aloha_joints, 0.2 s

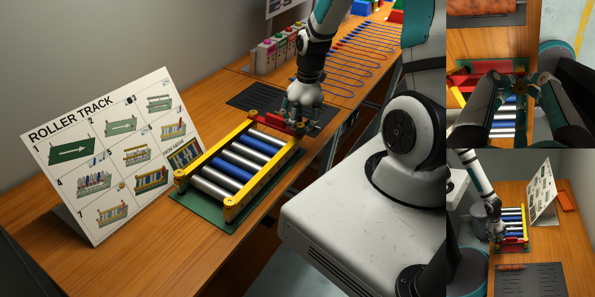R joints 28 23 127 0 30 -164, 425 -193 103, 0 0 -100, -72 70 0, 23, tips 0 -20 146, 19 -6 147, 11 16 147, -12 16 147, -20 -6 146. Torso joints 780. Base. Camera -41 501 662, 60 -50 -63, -65 -76 -1
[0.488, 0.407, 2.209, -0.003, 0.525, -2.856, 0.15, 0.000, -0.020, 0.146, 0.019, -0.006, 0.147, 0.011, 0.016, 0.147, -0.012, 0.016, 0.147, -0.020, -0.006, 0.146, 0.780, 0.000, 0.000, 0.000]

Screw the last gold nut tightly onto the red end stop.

[0.488, 0.417, 2.210, -0.003, 0.515, -2.856, 0.05, 0.000, -0.014, 0.143, 0.007, -0.004, 0.142, 0.003, 0.008, 0.141, -0.005, 0.007, 0.141, -0.010, -0.002, 0.141, 0.780, 0.000, 0.000, 0.000]
